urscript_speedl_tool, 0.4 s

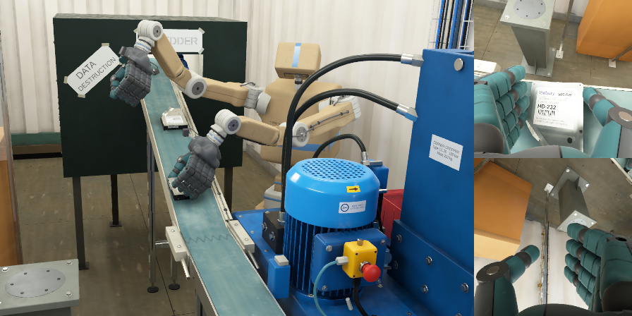R -414 344 1880, -35 84 -41, 74 -2 -67, 45, tips 0 -38 181, 43 33 184, 14 33 184, -14 33 184, -43 33 184. L -177 611 1697, -60 77 -24, -44 -7 89, 95, tips 0 65 180, 43 -55 184, 14 -55 183, -14 -55 183, -43 -56 184. Camera 742, 1 29 96, 100 -3 0

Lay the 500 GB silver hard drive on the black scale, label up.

speedl(in_tool([0.000, 0.000, 0.000, 0.00, 0.00, 0.00]), a=5) # right
rq_move(182) # right
set_thumb([0.000, 0.000, 0.000]) # right
set_index([0.000, 0.000, 0.000]) # right
set_middle([0.000, 0.000, 0.000]) # right
set_ring([0.000, 0.000, 0.000]) # right
set_little([0.000, 0.000, 0.000]) # right
speedl(in_tool([0.038, -0.013, -0.055, 0.00, 0.00, 0.00]), a=5) # left
rq_move(130) # left
set_thumb([0.000, 0.000, 0.000]) # left
set_index([0.000, 0.000, 0.000]) # left
set_middle([0.000, 0.000, 0.000]) # left
set_ring([0.000, 0.000, 0.000]) # left
set_little([0.000, 0.000, 0.000]) # left
